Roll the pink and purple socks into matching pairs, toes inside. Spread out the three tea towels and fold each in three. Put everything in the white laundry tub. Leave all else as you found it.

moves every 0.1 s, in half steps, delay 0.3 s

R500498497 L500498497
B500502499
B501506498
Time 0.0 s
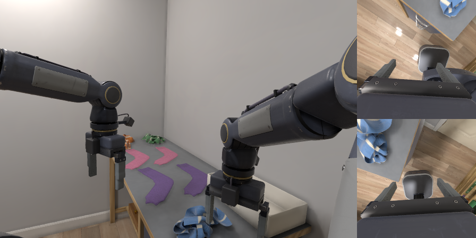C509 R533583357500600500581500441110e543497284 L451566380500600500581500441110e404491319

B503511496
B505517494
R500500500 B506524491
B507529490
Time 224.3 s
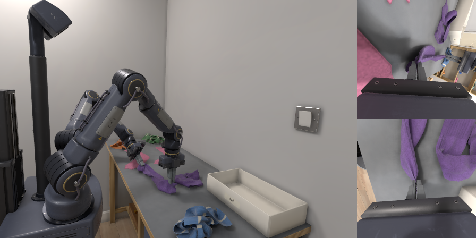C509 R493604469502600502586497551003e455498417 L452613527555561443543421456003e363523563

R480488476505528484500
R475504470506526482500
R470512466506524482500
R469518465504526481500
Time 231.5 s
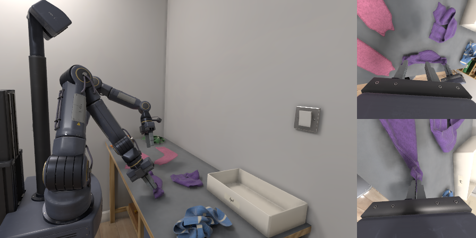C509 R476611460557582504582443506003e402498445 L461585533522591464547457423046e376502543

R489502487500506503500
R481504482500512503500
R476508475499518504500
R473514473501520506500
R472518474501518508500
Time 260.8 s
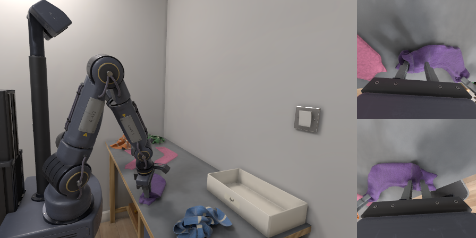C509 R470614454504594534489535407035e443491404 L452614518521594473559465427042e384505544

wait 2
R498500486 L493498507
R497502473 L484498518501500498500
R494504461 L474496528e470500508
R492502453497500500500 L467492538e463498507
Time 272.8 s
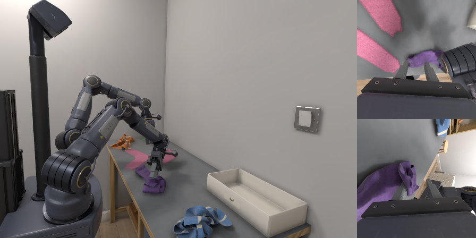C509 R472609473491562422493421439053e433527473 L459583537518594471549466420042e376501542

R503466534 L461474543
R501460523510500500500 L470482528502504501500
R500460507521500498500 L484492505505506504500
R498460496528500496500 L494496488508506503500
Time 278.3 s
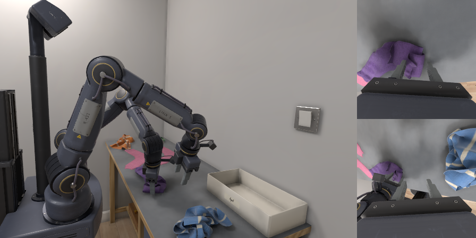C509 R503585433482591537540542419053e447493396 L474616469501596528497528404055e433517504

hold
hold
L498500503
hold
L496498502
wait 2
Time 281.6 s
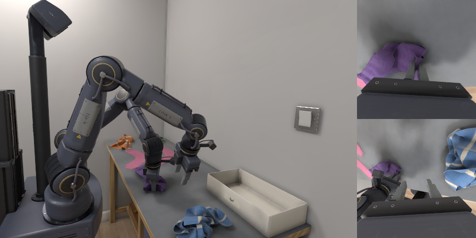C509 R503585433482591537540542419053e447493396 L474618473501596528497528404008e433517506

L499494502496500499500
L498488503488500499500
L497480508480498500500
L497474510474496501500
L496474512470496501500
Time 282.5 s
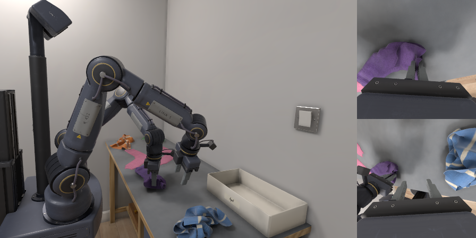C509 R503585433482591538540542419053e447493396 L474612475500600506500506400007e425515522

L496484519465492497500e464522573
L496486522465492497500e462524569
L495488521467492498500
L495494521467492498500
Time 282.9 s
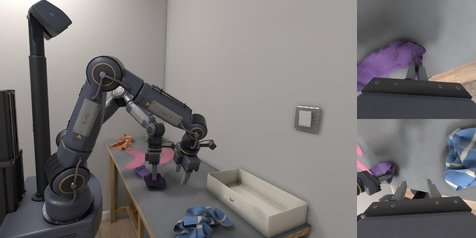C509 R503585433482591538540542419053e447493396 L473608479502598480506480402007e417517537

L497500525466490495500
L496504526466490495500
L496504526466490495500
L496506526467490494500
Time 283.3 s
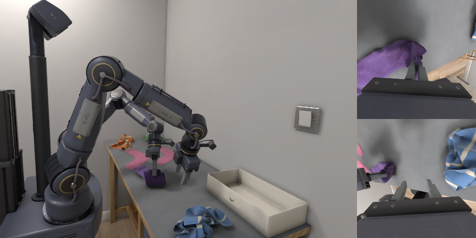C509 R503585433482591538540542419053e447493396 L473606484506590457511456411007e408523550

L495510524467490494500
L497518518469492492500
L498522513473494493500
L497520508479496495500
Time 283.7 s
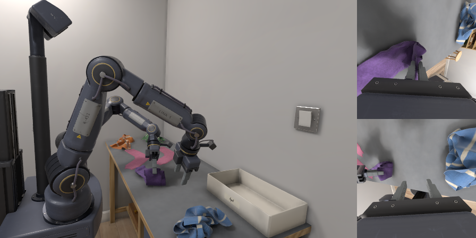C509 R503585433482591537540542419053e447493396 L472608490513576437515435425007e400534563

L496516505485496497500
hold
hold
hold
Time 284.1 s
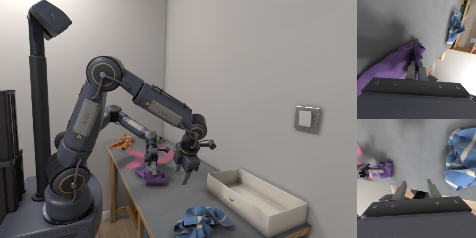C509 R503585433482591537540542419053e447493396 L472612492519563425515422439007e395547570

hold
hold
hold
L501500498
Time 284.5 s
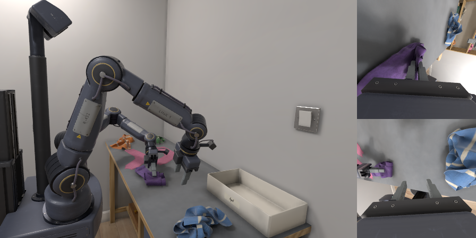C509 R503585433482591537540542419053e447493396 L472613493520562424515421440007e395548570

hold
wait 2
L499492492500500500540
L501484486500500500540
L502480487500500500540
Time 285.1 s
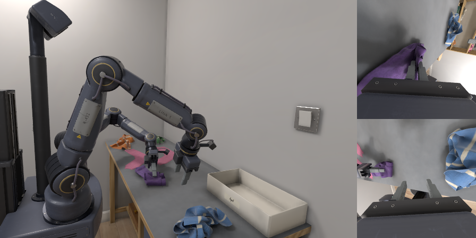C509 R503585433482591537540542419053e447493396 L472613493520562424515421440007e395548570

L501484488498500499540
L501486488498500499530
L501488491
L499492494
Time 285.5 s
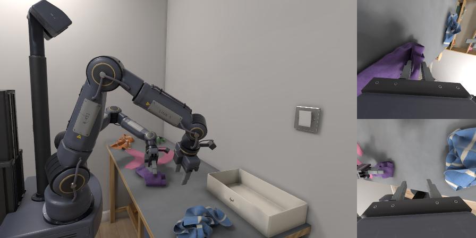C509 R503585433482591537540542419053e447493396 L473610490520562424515421440040e396545569

hold
hold
hold
hold
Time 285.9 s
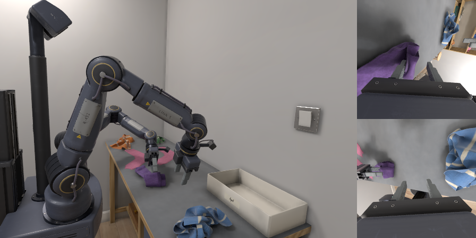C509 R503585433482591537540542419053e447493396 L473608489520561424515421441056e397544568

hold
L496494509e491506506
L494486523
L489480536
L487474542502502501500
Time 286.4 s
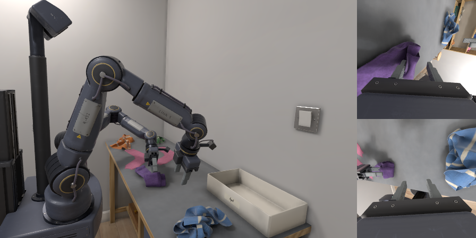C509 R503585433482591537540542419053e447493396 L473608490520561424515421441056e396545569

L491472530509500504500
L496474512518500506500
L498476499525502506500
L499476494529502508500
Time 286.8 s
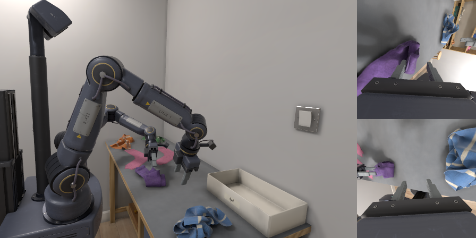C509 R503585434482591537540542419053e447493396 L471603498519564425516423438056e391541569

L501478491531500508500
L501482491531500508500
L501486488531500508500
L501492488531500508500
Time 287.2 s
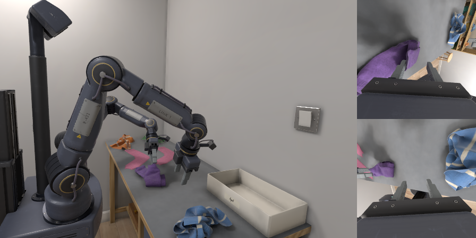C509 R503585433482591537540542419053e447493396 L471598497515579440519438424056e394526560

L500498490531500508500
L501500491531500508500e532476459
L501500488531500508500
L499502487531500508500
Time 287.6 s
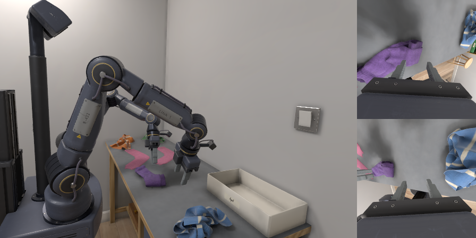C509 R503585433482591537540542419053e447493396 L472597495510591461523459411056e400516550

L499502487531500508500
L501502486531500508500
L501502486530500507500
L499502484530500507500
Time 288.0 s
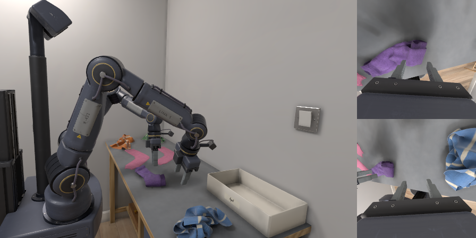C509 R503585433482591537540542419053e447493396 L472597492504599483524483404056e407511540

L500504483529500508500
L500504483527500507500
L498504489519500504500
L497502493513500502500
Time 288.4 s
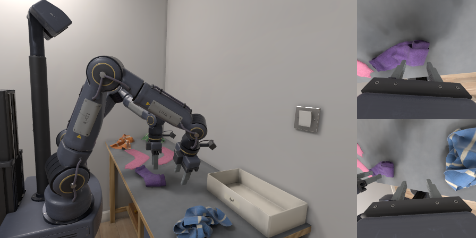C509 R503585433482591537540542419053e447493396 L472598489498600506525506403056e416510528

hold
hold
L497498500500500500500
hold
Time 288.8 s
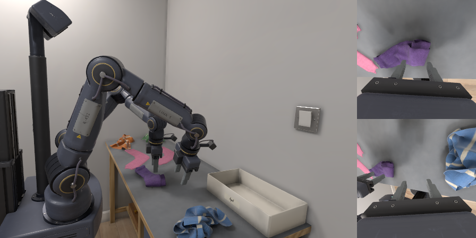C509 R503585433482591537540542419053e447493396 L473599487495598517524518405056e420510523

L499500502500500500492
L496508512498498499500
L492518524494494498500
L491528530491492496500
L490538527490490497500
L492546519492492497500e504518525
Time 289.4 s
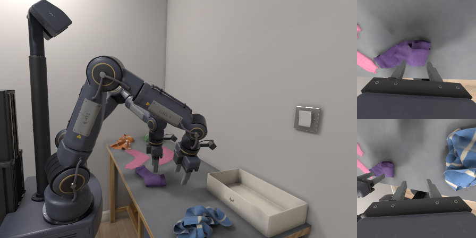C509 R503585433482591538540542419053e447493396 L472600488495599516526517405056e419510525

L494548508
L496542502496500499500
L499534502
L497520500
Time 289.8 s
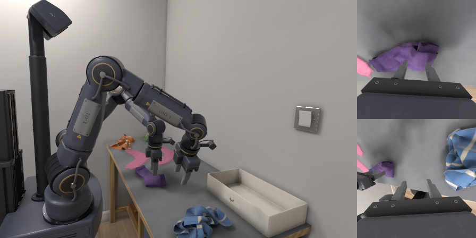C509 R503585433482591537540542419053e447493396 L471609493497599510532510406048e419513530

hold
hold
hold
L500498500500500500460
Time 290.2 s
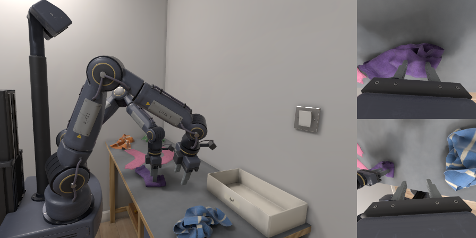C509 R503585433482591537540542419053e447493396 L471615494497600508532509405048e421515530

L500498500500500500460
L497500500500500500460
L497500500501500498460
L497500500501500498490
L498498499500500500493
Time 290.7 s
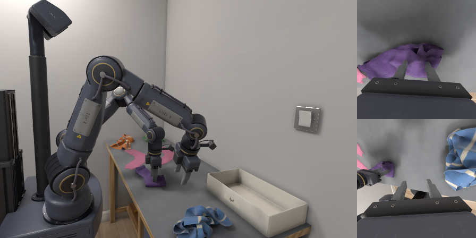C509 R503585433482591537540542419053e447493396 L471615494497600508532509405035e421515530

hold
hold
hold
hold
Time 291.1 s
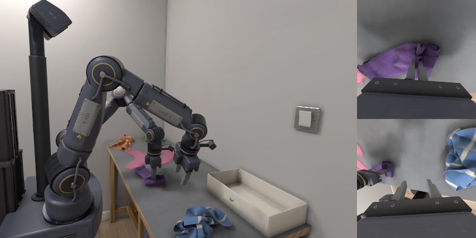C509 R503585433482591537540542419053e447493396 L471615493497600508532509406005e421515530

hold
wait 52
L498496499494500498500
L500490497491500496500
L501482496483500493500
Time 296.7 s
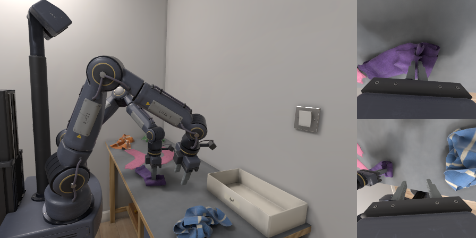C509 R503585433482591537540542419053e447493396 L471615493497600508532509406006e421515530

L500476493476500492500
L500476493470500491500
L501478491468500489500
L501480491468500489500
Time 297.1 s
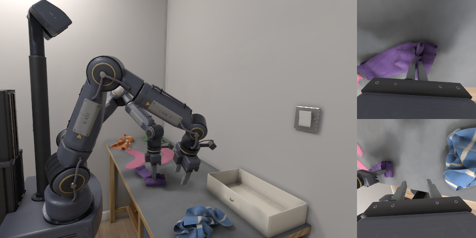C509 R503585433482591537540542419053e447493396 L471611492502600493532493405006e416514535

L501484491468500489500e469522549
L501488491468500489500e471530551
L501490491468500489500e472532549
L503490490467500488500e472538549
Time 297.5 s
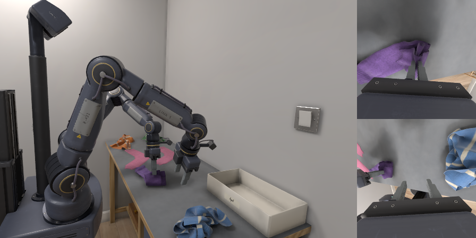C509 R503585433482591538540542419053e447493396 L472608490509596472530471409006e408516545

L501490488468500489500e475542548
L500490490468500489500
L501488491468500489490
L501490491468500489500
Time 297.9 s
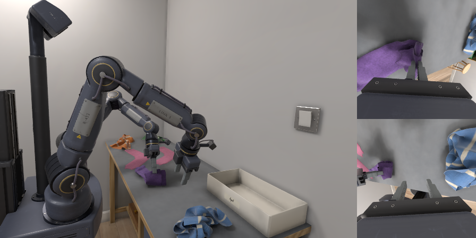C509 R503585433482591537540542419053e447493396 L472606488516585450527448419006e402524555

L501492491468500489500
L501492491471500489500
L500492493473500490500
L499492494479500492500
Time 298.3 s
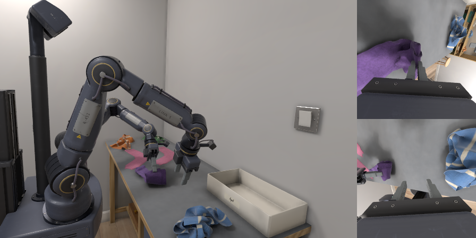C509 R503585433482591537540542419053e447493396 L473604487522570432522428434005e397536565

L500494497486500495500
L500496497492500497500
hold
hold
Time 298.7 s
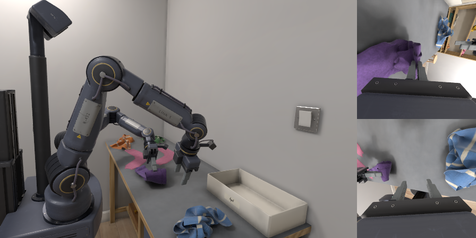C509 R503585433482591537540542419053e447493396 L473602486526557422518418446005e394547570

hold
hold
hold
hold
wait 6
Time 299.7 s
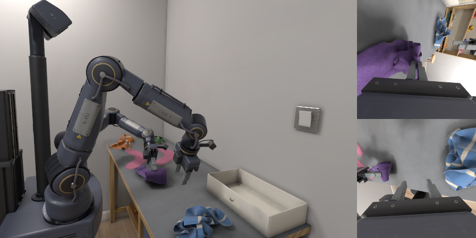C509 R503585433482591537540542419053e447493396 L473602486526556421517417447005e393548571

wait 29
L498508499497500500500
L500516497496500499500
L498520499496500499500
L495520504496500499500
L490516520497498498500
L485510534
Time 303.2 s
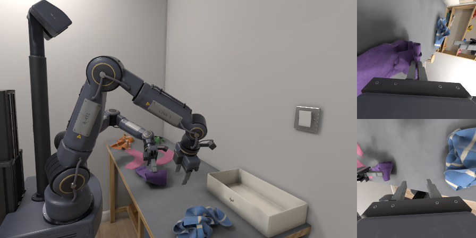C509 R503585433482591537540542419053e447493396 L473605485526554420517416449005e394551571

L483508537502498501500e470510511
L486510537503496502500
L487512532503496502500
L486512529503496500500
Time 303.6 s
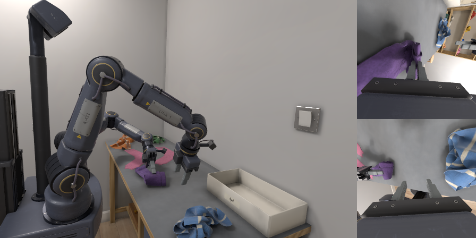C509 R503585433482591537541542419053e447493396 L471608492528553420518415450005e388555574

L488510523503496500500
L491506516
L497502508
L499500502
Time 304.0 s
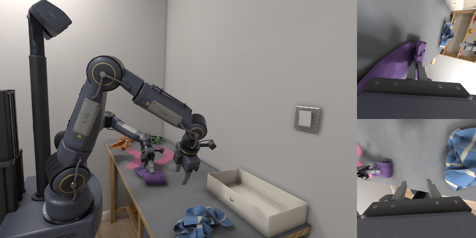C509 R503585433482591537540542419053e447493396 L468611498530555422520417448005e383554575

hold
hold
L501504491503498502500
L503510485508498503500
L506512482510500503500
